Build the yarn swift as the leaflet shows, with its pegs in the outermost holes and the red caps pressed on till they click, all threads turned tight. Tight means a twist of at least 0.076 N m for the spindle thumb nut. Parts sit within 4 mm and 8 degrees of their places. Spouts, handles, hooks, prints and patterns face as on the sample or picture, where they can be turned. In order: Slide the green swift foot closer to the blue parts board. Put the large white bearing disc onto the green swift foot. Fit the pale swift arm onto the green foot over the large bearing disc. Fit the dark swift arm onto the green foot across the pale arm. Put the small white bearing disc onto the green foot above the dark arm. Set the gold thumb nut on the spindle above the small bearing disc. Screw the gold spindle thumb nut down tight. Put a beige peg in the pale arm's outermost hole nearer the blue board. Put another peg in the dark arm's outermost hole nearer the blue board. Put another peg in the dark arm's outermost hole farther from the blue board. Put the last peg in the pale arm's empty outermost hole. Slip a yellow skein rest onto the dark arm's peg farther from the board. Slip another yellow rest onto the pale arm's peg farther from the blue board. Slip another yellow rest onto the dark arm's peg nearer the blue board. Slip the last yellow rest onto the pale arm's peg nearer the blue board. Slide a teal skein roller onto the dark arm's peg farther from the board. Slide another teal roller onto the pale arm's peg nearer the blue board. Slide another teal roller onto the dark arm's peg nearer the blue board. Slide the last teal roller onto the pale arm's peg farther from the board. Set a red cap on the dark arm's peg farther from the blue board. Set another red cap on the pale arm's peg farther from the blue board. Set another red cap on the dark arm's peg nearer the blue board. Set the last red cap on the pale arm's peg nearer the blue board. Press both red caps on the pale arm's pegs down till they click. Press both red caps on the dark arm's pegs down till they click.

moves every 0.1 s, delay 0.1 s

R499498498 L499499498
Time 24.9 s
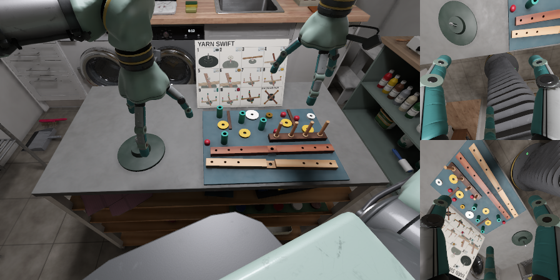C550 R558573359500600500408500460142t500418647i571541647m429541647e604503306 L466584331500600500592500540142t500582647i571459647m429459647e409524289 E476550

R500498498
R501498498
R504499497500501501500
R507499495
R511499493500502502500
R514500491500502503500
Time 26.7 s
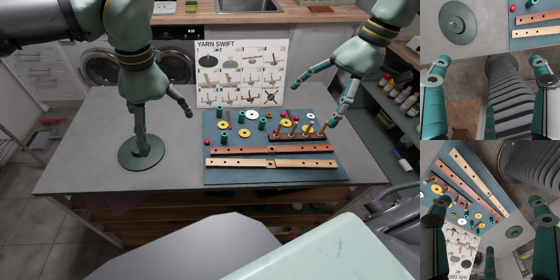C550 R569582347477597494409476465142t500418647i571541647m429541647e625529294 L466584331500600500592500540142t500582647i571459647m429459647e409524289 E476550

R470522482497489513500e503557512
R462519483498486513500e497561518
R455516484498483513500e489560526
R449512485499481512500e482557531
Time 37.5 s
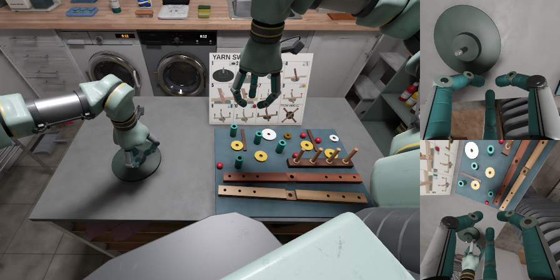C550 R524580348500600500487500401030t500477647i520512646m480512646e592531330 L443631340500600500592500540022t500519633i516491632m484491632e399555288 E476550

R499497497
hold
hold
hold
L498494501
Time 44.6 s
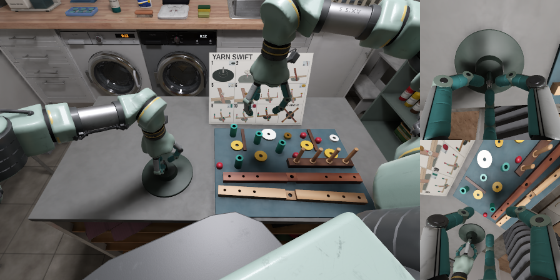C550 R535596360500600500516500401066t500459647i536520646m464520646e598538328 L461637339500600500591500542022t500519633i517490633m484490633e410560293 E476550

R526549527501480500500 L474430476e470456484
R526549527501480500500 L466435469
R526548527500480500500 L460441464
R526548527501480500500 L454448460
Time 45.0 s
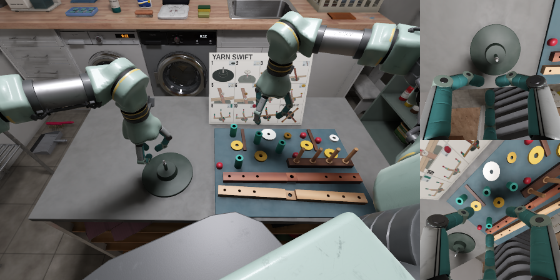C550 R543612369500600500536500407066t500459647i536520646m464520646e600545327 L454616334500600501591500542022t500519633i517490633m484490633e400545289 E476550

R526548527501480500500 L451454457
R526549526501480500500 L448460454
R525549525501481499500 L446465452
R521548520501484499500 L445469451
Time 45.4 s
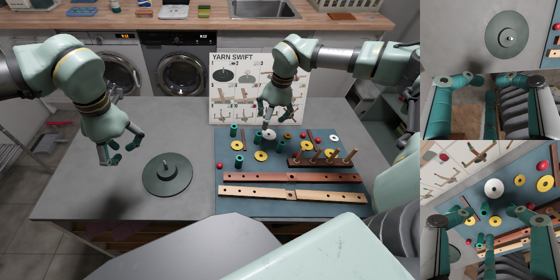C550 R551627377499600500555500416066t500459647i536520646m464520646e600551328 L440602322500600501591500543022t500519633i517490633m484490633e386535277 E476550

R516544515501488500500 L444472450
R510535509 L443475449
R505525505501496500500 L442476448
R502514501 L442477448
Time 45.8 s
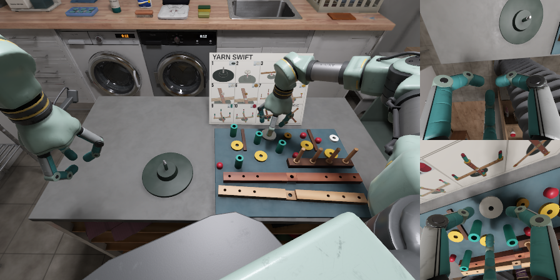C550 R557641383500600500567500425066t500459647i536520646m464520646e597557330 L424593308500600501591499543022t500519633i517490633m484490633e372530259 E476550

L442477449
R500501499500500500500 L443478449
L444479450
L449483454
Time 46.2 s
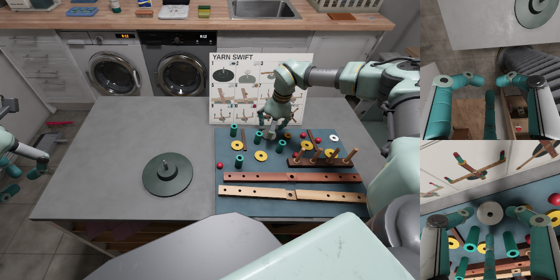C550 R558645384500600500568500426066t500459647i536520646m464520646e596559330 L407586293500600501590499543022t500519633i517490633m484490633e363528237 E476550

L456488460
L468496471
L479501481
L489504489
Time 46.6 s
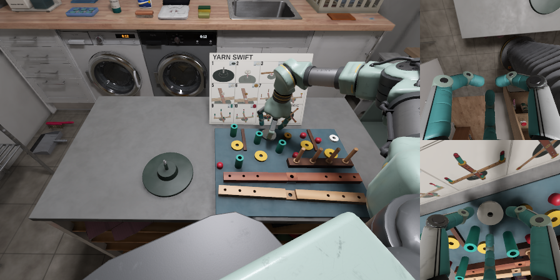C550 R558645384500600500568500426066t500459647i536520646m464520646e596559331 L392582281501600501591499543022t500519633i517490633m484490633e359529219 E476550

hold
hold
hold
hold
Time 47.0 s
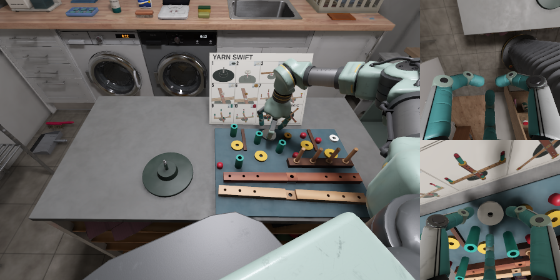C550 R558645384500600500568500426066t500459647i536520646m464520646e596559331 L389584278500600500590500543022t500519633i517490633m484490633e358531215 E476550

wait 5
R501503499
R501507499
R501513499
R500516498
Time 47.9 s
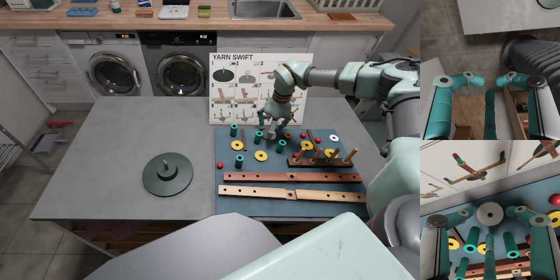C550 R558646384500600500568500426066t500459647i536520646m464520646e596560331 L389584278500600500590500543022t500519633i517490633m484490633e358531215 E476550

R500515498
R500512499
hold
R501503499
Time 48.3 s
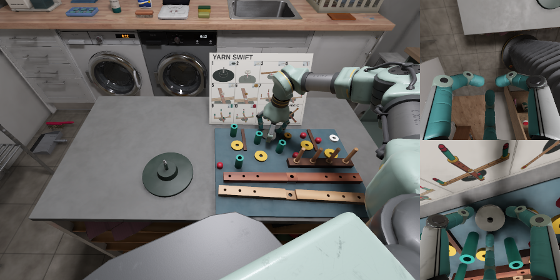C550 R558651384500600500568500426066t500459647i536520646m464520646e595562331 L389584278500600500590500543022t500519633i517490633m484490633e358531215 E476550

hold
hold
Rt500504500i497499500m504499500
Rt500505500i496498500m504498500
Rt500505500m504498500
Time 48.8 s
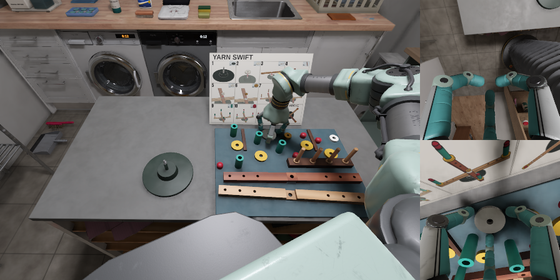C550 R558651384500600500568500426064t500461647i535520646m465520646e595563331 L389584278500600500590500543022t500519633i517490633m484490633e358531215 E476550

Rt500505500i496498500m504498500
Rt500505500i496498500m504498500
Rt500505500i496498500m504498500
Rt500501500i496498500m501500500
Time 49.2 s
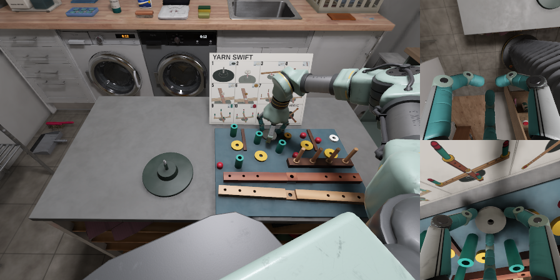C550 R558651384500600500568500426056t500466647i532518646m467519647e595563331 L389584279500600500590500543022t500519633i517490633m484490633e358531215 E476550

Rt500503499i498499499m503498499
Rt500505498i494497498m507496498
hold
R500498499t500505499i495497499
R500493499m506496499e497496503
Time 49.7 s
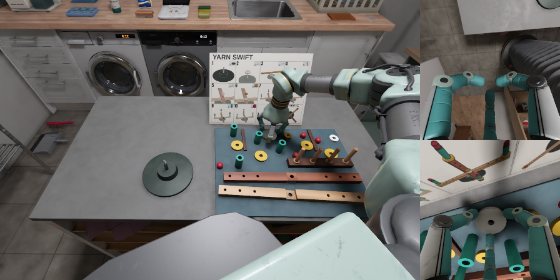C550 R558652384500600500568500426054t500468646i530518646m468519646e595563331 L389584279500600500590500543022t500519633i517490633m484490633e358531215 E476550

R500485499e500490501
R500470499
R498456497
R488447493
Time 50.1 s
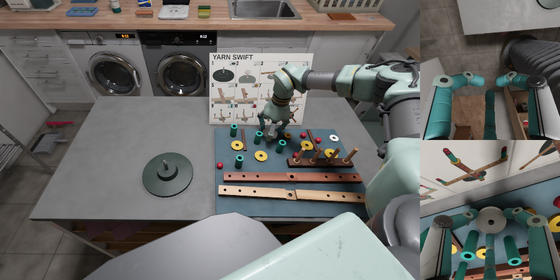C550 R558645384500600500568500426054t500468647i530518646m468519646e596559331 L389584278500600500590500543022t500519633i517490633m484490633e358531215 E476550

R474447487
R457458479
R444471474
R436482470
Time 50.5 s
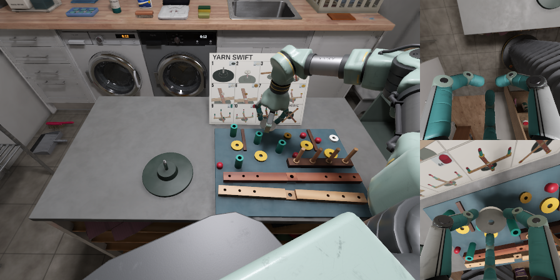C550 R550633381500600500568501426054t500468647i530518646m468519646e597553331 L389584278500600500590500543022t500519633i517490633m484490633e358531215 E476550

R432488468
R431491467
R431492467
R431492467
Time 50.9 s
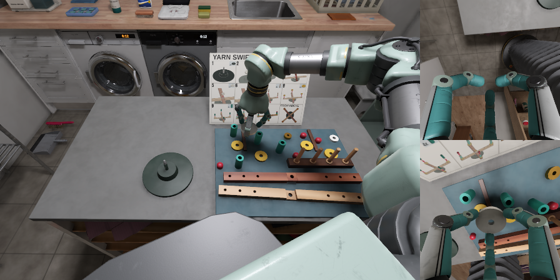C550 R530629372500600500568500426054t500468647i530518646m468519646e590552335 L389584278500600500590500543022t500519633i517490633m484490633e358531215 E476550

R431492467
R431492467
R431492467e445498518
R431492467
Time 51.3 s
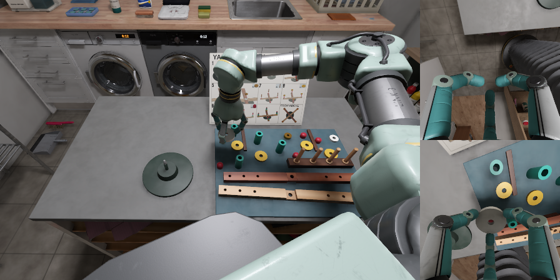C550 R509627362500600500568500426054t500468647i530518646m468519646e577552341 L390584278500600500590500543022t500519633i517490633m484490633e358531215 E476550

R431491468
R431492468
R432492468
R433492468
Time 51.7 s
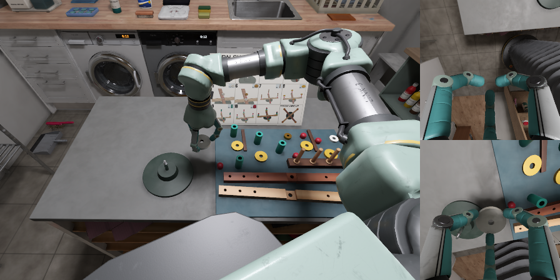C550 R489626353500600500568500426054t500468647i530518646m468519646e560552345 L390584278500600500590500543022t500519633i517490633m484490633e358531215 E476550

R435493469
R441496471
R450500475
R464504482
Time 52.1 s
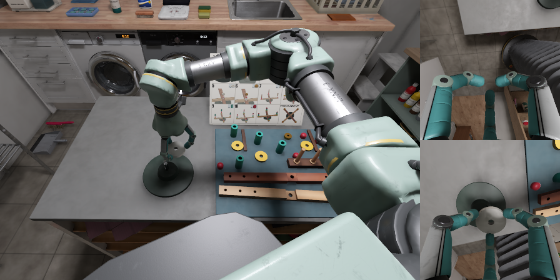C550 R469624344500600500568500426054t500468647i530518646m468519646e541552346 L390584278500600500590500543022t500519633i517490633m484490633e359531215 E476550

R478507488
R490506494
hold
hold
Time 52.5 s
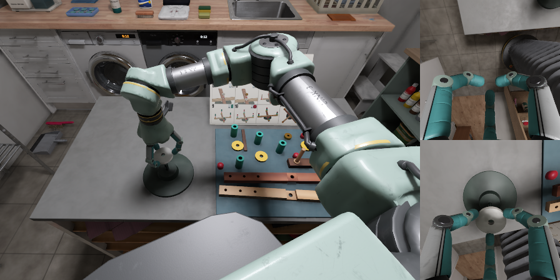C550 R462626340500600500568500426054t500468647i530518646m468519646e531554344 L390584278500600500590500543022t500519633i517490633m484490633e359531215 E476550

hold
hold
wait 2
R502499500
R503499500
